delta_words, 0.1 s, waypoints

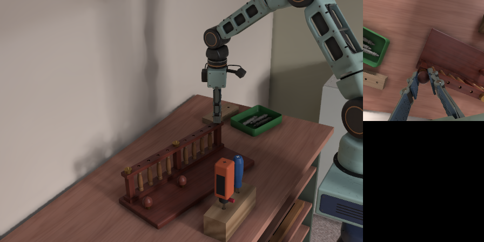R 92 784 1462, 0 100 0, -12 0 -99, 26. Base. Camera 938, -2 48 88, 100 4 0

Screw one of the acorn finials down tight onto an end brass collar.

R right 1 down 6 near 1 cw 5 close 9 B501501500
